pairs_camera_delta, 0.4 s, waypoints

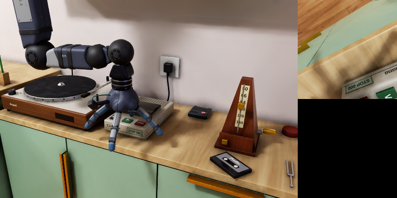R -79 105 862, -1 93 36, 18 -36 92, 150, tips 0 -113 127, 114 0 129, 0 114 129, -114 0 129. Base. Camera 460, 1 -93 -36

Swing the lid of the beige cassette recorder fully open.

position x=+3 y=-3 z=+7 rotation rx=+0.0 ry=+0.0 rz=-0.1 thumb thumb_x=+0 thumb_y=+0 thumb_z=+0 index index_x=+0 index_y=+0 index_z=+0 middle middle_x=+0 middle_y=+0 middle_z=+0 ring ring_x=+0 ring_y=+0 ring_z=+0 | base forward=+0 left=+0 turn_left=+0.0
